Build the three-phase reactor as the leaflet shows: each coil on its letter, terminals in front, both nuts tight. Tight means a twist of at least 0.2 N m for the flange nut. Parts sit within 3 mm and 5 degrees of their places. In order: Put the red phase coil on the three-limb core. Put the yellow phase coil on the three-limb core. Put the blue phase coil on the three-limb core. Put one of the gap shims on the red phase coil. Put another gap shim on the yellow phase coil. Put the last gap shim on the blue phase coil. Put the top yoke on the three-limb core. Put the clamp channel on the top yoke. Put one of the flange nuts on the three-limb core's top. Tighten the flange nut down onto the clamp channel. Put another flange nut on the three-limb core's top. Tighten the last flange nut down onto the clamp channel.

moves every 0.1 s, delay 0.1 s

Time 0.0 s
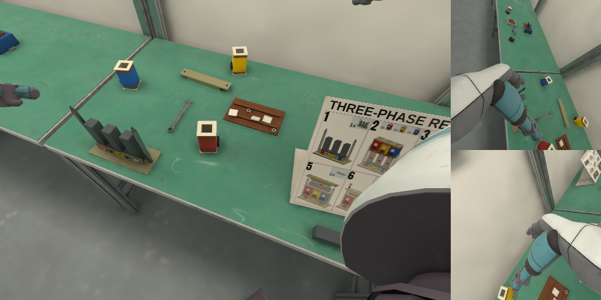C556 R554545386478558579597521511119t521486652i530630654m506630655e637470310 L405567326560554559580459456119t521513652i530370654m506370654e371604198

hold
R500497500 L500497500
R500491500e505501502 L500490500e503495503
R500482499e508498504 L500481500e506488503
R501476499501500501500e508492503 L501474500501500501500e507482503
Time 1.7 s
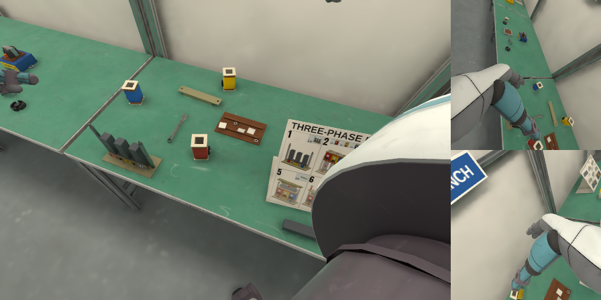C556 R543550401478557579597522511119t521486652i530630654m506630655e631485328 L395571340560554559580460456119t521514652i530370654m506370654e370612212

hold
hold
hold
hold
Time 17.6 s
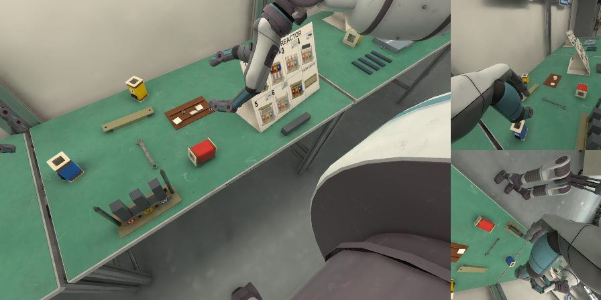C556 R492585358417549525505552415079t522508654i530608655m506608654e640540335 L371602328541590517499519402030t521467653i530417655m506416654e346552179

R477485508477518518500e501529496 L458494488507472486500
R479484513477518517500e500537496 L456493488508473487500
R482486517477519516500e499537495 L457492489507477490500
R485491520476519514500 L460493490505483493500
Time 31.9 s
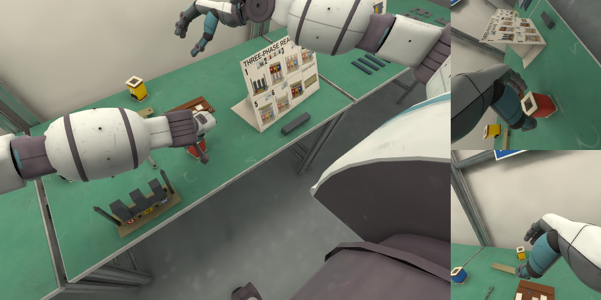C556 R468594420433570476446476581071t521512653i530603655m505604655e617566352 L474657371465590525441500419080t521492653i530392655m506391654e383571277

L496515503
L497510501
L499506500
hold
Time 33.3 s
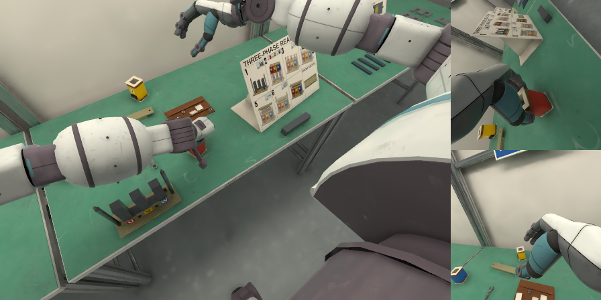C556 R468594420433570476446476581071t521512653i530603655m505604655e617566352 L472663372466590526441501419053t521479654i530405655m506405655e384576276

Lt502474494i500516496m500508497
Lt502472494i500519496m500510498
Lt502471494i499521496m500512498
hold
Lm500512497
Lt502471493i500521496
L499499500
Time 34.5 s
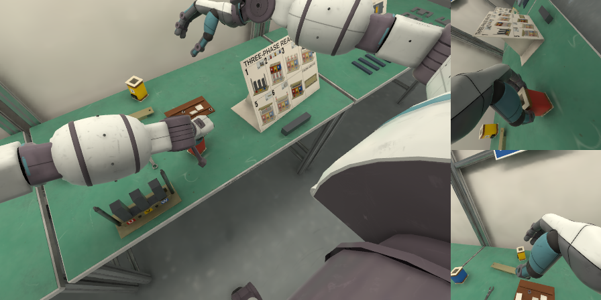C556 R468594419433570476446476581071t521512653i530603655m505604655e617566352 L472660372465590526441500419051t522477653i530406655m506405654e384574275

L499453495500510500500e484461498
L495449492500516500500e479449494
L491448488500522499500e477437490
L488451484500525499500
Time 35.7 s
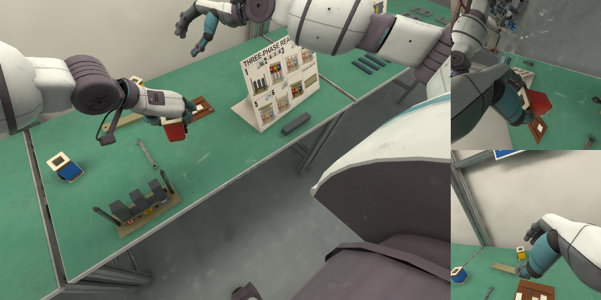C556 R468594419433570476446476581071t521512653i530603655m505604655e616566352 L461619356490590542402499480051t522477653i530406655m506406654e365518260

L482491478499516499500e475545467
L479492475499519499500e478549464
L474493468500524500500
L469495461500527500500
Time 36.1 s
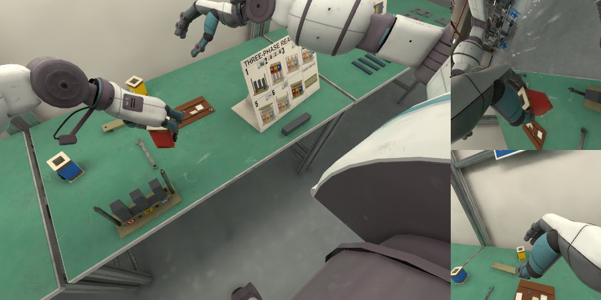C556 R468594419433570476446476581071t521512653i530603655m505604655e617566352 L454615346502590543400499505051t522477653i530406655m506406654e356535245

L467499458499529500500e488523468
L467503458499530500500e491515474
L467505459499530500500t500470493e494509479
L467507460499529501500e495505482
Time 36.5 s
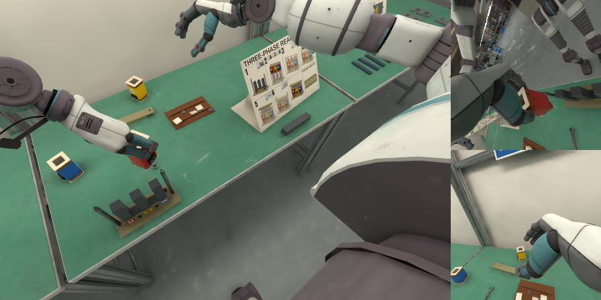C556 R468594419433570476446476581071t521512653i530603655m505604655e617566352 L441615329519590539411499546051t522477653i530406655m506406654e350546230

L468511460499527501500e496503484
L471515462498522501500e496504484
L475518468498515501500e497505484
L482521476499509500500e498506487
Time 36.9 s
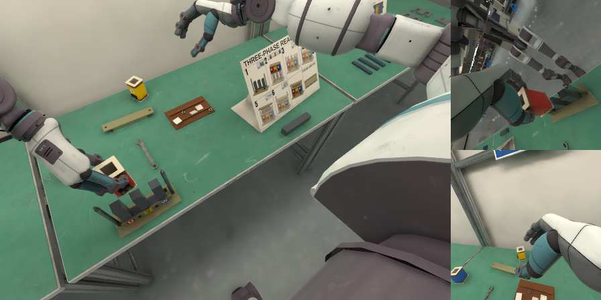C556 R468594419433570476446476581071t521512653i530603655m505604655e617566352 L428620311533590529436498577051t522477653i530406655m506406654e348548221

L490519486499504500500e499506493
L496513494e500505498
L499505498e501503501
Le500499501
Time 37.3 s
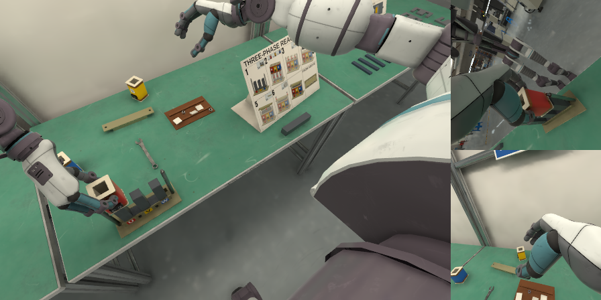C556 R468594419433570476446476581071t521512653i530603655m505604655e617566352 L423628305535590526442499582051t522477653i530406655m506406654e347552217

hold
hold
hold
hold
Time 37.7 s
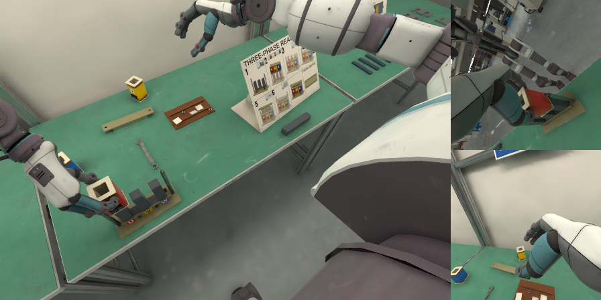C556 R468594419433570476446476581071t521512653i530603655m505604655e617566352 L423629304535590525442499582051t522477653i530406655m506406654e347551217

hold
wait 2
L497499497500501500500
L494502495
L495505496500501500500
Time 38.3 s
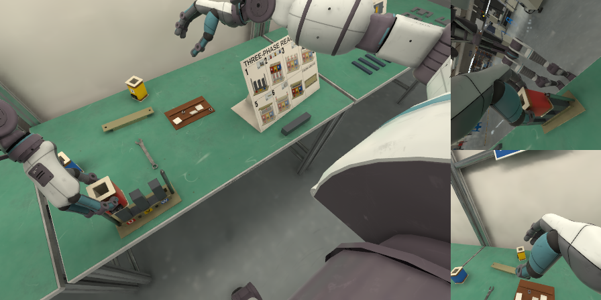C556 R468594419433570476446476581071t521512653i530603655m505604655e617566352 L422629304535590525443499582051t522477653i530406655m506406654e347551217

L498507497500501500500
L499507499
L500507500
L500511500e502504503
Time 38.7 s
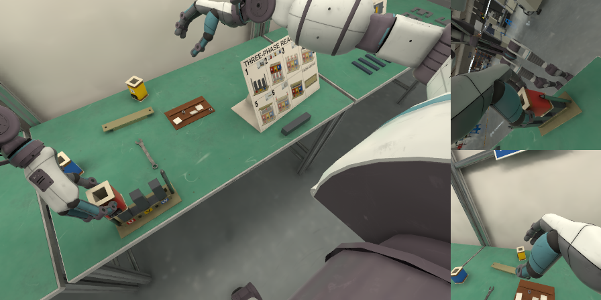C556 R468594419433570476446476581071t521512653i530603655m505604655e617566352 L421633303535590524444500583051t521477653i530406655m506406654e347553216

L500519499e502507504
L499526499e503511504
L499531499e504515504
R500498500 L499529500e504513504
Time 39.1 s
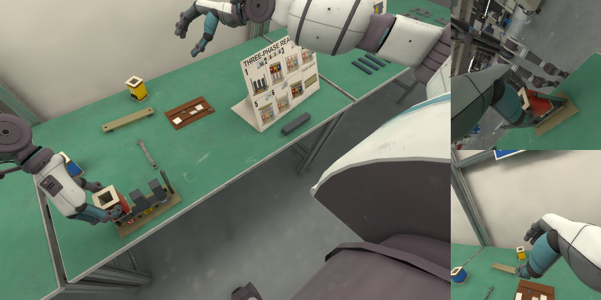C556 R468594419433570476446476581071t521512653i530603655m505604655e617566352 L421642303535590524444500583051t521477653i530406655m506406654e348557218

L500526499e503512504
L500518499e502508503
L499510499e501505501
L499502499e501501500
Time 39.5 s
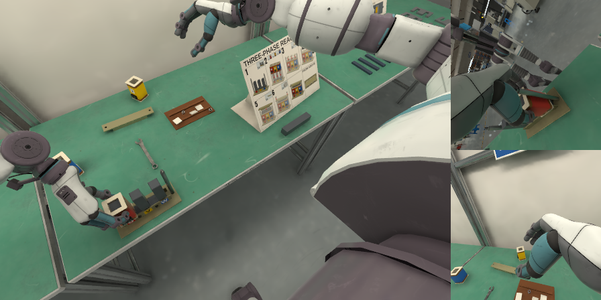C556 R468594419433570476446476581071t521512653i530603655m505604655e617566352 L421654303536590524444500583051t521477653i530406655m506406654e350563219

hold
hold
hold
L499498500
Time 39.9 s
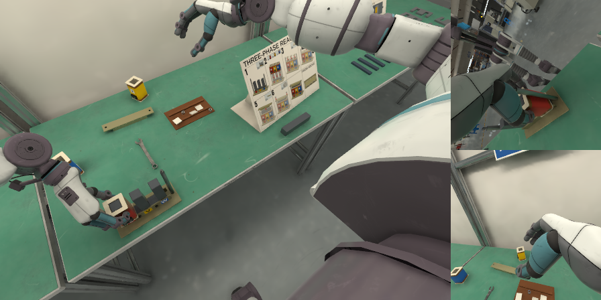C556 R468594420433570476446476581071t521512653i530603655m505604655e616566352 L421655304535590525444499583051t521477653i530406655m506406654e349564220

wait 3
L500500500t501475495i499517497m501510498
Lt500489498i500507499m500504499
Lt500501500i500499500m499500500
Lm500499500
Li500499500
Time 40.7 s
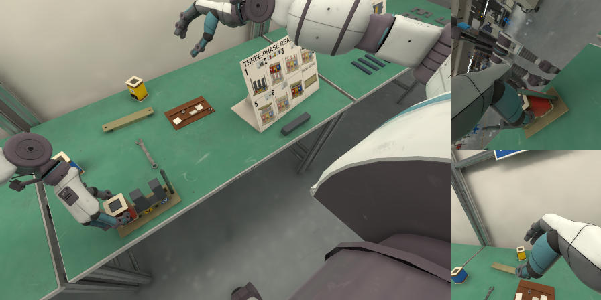C556 R468594420433570476446476581071t521512653i530603655m505604655e617566352 L421655304535590525444500583054t521479653i530405655m506404655e350564220

Lt500501500m500499500
Lt500502500i500498500m500498500
Lt500507500i500494500m500494500
Lt500509500i500490500m500491500
Lt500507500i500494500m500494500
Lt501503500i500498500m500498500
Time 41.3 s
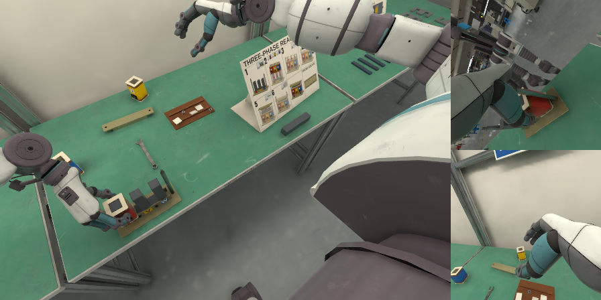C556 R468594420433570476446476581071t521512653i530603655m505604655e617566352 L421655304535590525444500583066t521485653i530398655m506398655e350564220

hold
Li500501500
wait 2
R493504503t500497500i500503500m500503500 L500495499
R484509507500501500500t500495500i500505500m500505500 L500489499
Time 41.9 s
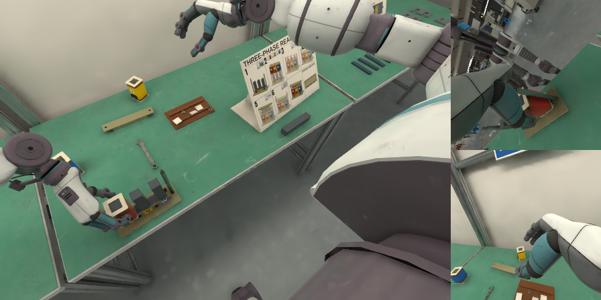C556 R468594420433570476446476581071t521512653i530603655m505604655e617566352 L421655304535590525444500583071t522488653i530396655m506396655e350564220

R474515510500505498500 L499484500
R468518513500510496500 L497480501
R467518511499513496500 L493479501499497500500e496487494
R470516510499515495500 L490480500498494501500
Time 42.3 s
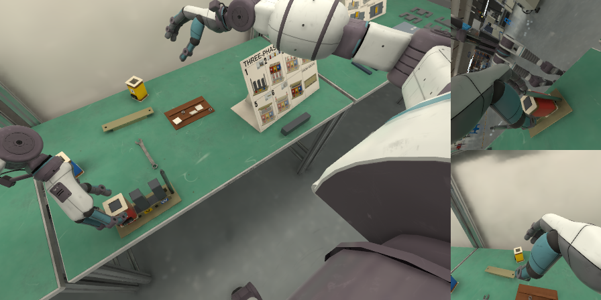C556 R456601424433572481453479586080t521508653i530608655m505608655e607571356 L420647303535590525443499582071t522488653i530396655m506396655e349561218

R471516510500517494500 L488480499497492502500
R465519513499521493500 L483478499495485503500
R458524516498525492500 L477477499493477504500e494483478
R453527517497527491500 L474479499491473504500e494482476
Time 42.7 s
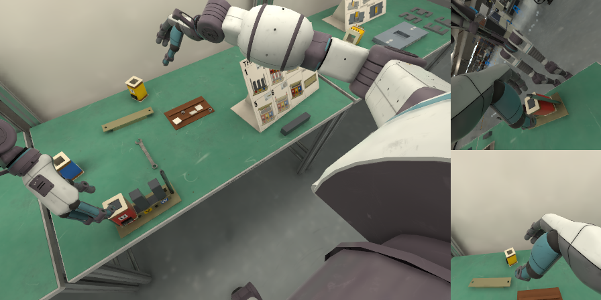C556 R442610430437578496476485596080t521508653i530608655m505608655e591582360 L413638303526593525429502570071t522488653i530396655m506396655e346555213

R451526517497527491500 L475481500490471503500e495484476
R452528517496528492500 L477484500489470502500e496487478
R454528517495528493500 L477484501489469501500e497488479
R456529516495527493500 L477485501489469500500e498490478
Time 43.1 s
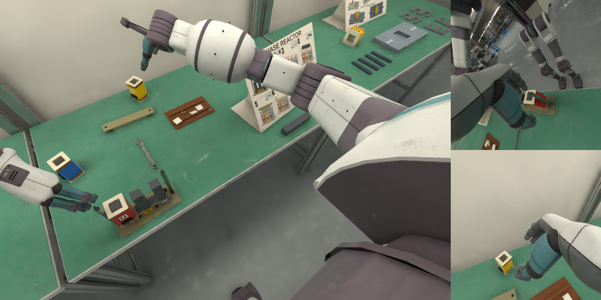C556 R423622438448585512514494599080t521508653i530608655m505608655e559595362 L402630302512598518405506531071t522488653i530396655m506396655e345548203

R457529515495525493500 L476485500489470498500e499491478
R461529513496520495500 L475486500489470497500e499492477
R468529511497515496500 L474487500490469496500e499493477
R479527508498509497500 L474487500490469494500e500494475
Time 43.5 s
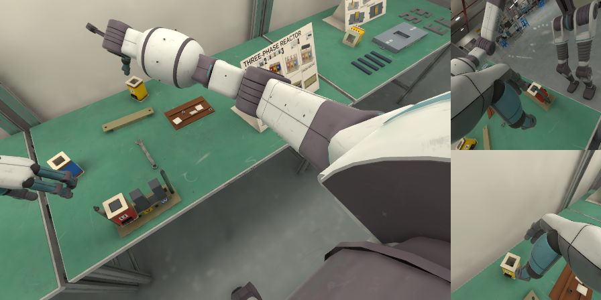C556 R406636445460590519544501590080t521508653i530608655m505608655e522596359 L391624302509599505402510484071t522488653i530396655m506396655e345544194

R488519505500504499500 L474486500491470493500e501494474
R496510503501502500500 L474486500492470493500e502494474
R500507500 L474489499493469492500e502496472
L473488499494469491500e503497470
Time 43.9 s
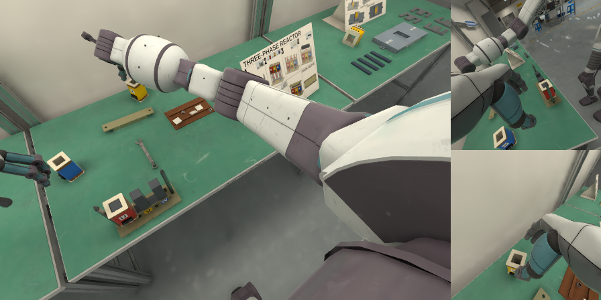C556 R400644447462590520549501587080t521508653i530608655m505608655e508594355 L380619302520598497421514440071t522488653i530396655m506396655e344542184

L472489498495470490500e504498469
L472489497496470490500e505498468
L473490497497469489500e506498467
L473489497499469489500e507498467
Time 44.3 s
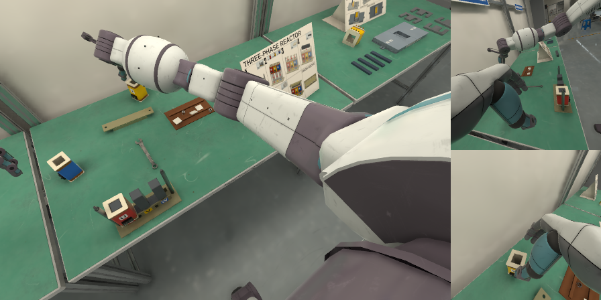C556 R401643447462590520550501587080t521508653i530608655m505608655e508594355 L369613301535594502459517410071t522488653i530396655m506396655e346540171

L473488496501470489500e509498465
L474490495502470489500
L474490496503469490500
L475491495504469490500
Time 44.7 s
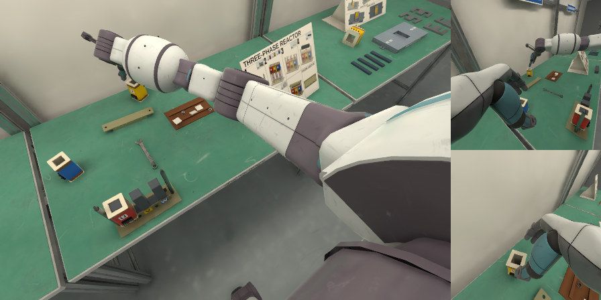C556 R400643447462590521550501587080t521508653i530608655m505608655e508594355 L357608301546586521507521402071t522488653i530396655m506396655e350539157

L475490496505470490500
L479491496505476493500
L484493497504483496500
L486495498504486497500
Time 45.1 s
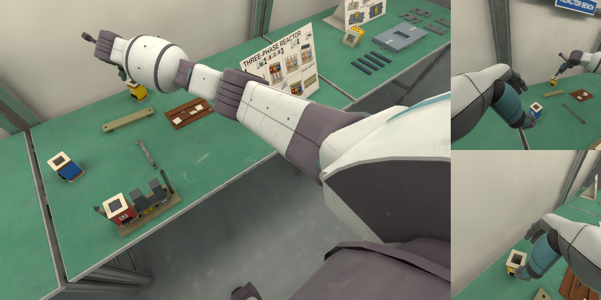C556 R400643447462590521550501587080t521508653i530608655m505608655e508594355 L347604300544578545547522415071t522488653i530397655m506396655e355539145

L487495499503487497500
L484493499503487497500
L478491498504487497500
L475491497504489497500
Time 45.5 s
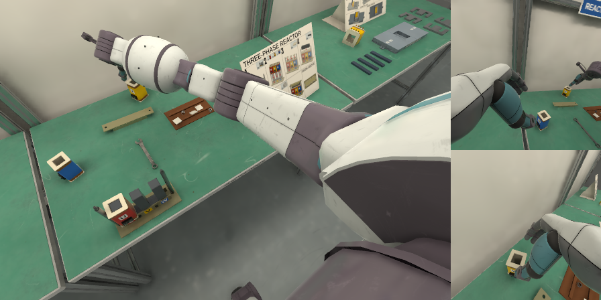C556 R401643447462590521550501587080t521508653i530608655m505608655e508594355 L340601300537574556564524427071t522488653i530397655m506396655e356538141

L477494498502493498500
L481497499501496499500
L489499500
hold
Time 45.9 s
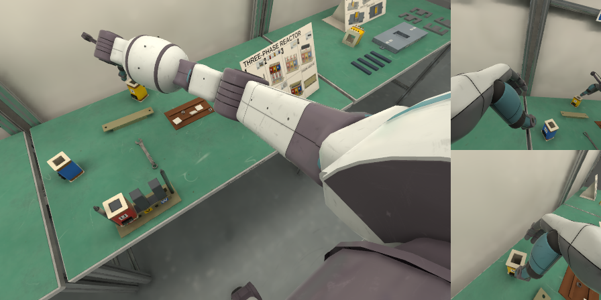C556 R401643447462590521550501587080t521508653i530608655m505608655e508594355 L330598299533571562572524435071t522488653i530396655m506396655e357538140

hold
hold
hold
hold
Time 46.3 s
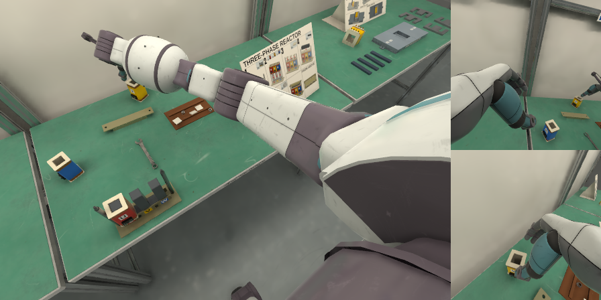C556 R400643447462590521550501587080t521508653i530608655m505608655e508594355 L330598299533571562572524435071t522488653i530397655m506396655e357538140

R500500500
L500501500
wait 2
R498510501
R495522503
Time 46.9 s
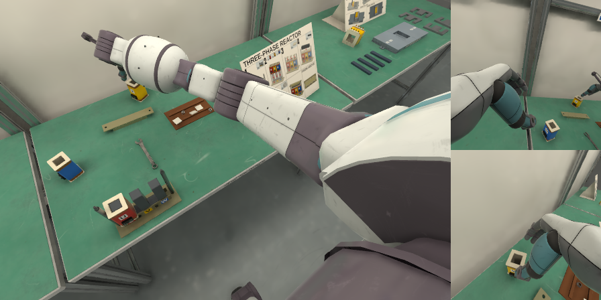C556 R401643447462590521550501587080t521508653i530608655m505608655e508594355 L330598299533571562572524435071t522488653i530397655m506396655e357538140

R492534504
R490537505
R491532505
R493523504
